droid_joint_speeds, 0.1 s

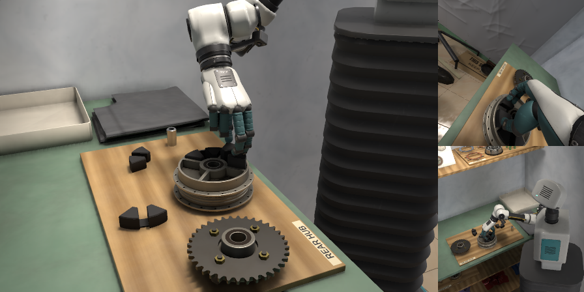R joints 1 39 116 54 -75 -19, 426 -308 109, 1 0 -100, 80 59 1, 38, tips 15 20 124, 24 73 125, 6 73 125, -10 40 66, -21 39 59. Torso joints 448. Base. Camera 1164 -125 471, -86 -25 -44, -28 96 0

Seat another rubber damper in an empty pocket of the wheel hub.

[-0.01, -0.12, -0.14, -0.07, 0.06, -0.15, 0.60, 0.000, 0.000, 0.000, 0.000, 0.000, 0.000, 0.000, 0.000, 0.000, 0.000, 0.000, 0.000, 0.000, 0.000, 0.000, 0.000, 0.000, 0.000, 0.00]
